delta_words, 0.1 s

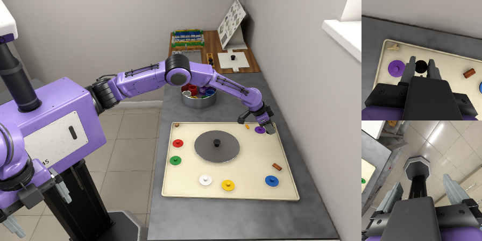R -327 488 291, 0 100 0, -67 0 -74, 94. L 363 780 847, 53 84 -1, -2 0 -100, 29. Base. Camera 857, -4 64 77, 100 6 0

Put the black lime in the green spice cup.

R left 1 tipaway 0 L left 31 up 35 away 37 cw 7 close 10
